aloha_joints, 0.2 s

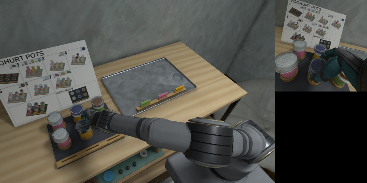R joints -91 50 -49 97 13 11 80, 450 412 96, 15 47 -87, 95 -30 0, 55, tips 15 5 104, 19 74 106, 3 73 105. Torso joints 540. Base. Camera 6 435 738, 58 -36 -73, -48 -88 5
[-1.585, 0.870, -0.861, 1.701, 0.231, 0.186, 1.402, 0.69, 0.015, 0.005, 0.104, 0.019, 0.074, 0.106, 0.003, 0.073, 0.105, 0.540, 0.000, 0.000, 0.000]

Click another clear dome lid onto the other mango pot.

[-1.589, 0.872, -0.867, 1.700, 0.235, 0.194, 1.409, 0.72, 0.015, 0.004, 0.104, 0.019, 0.076, 0.106, 0.003, 0.076, 0.105, 0.540, 0.000, 0.000, 0.000]
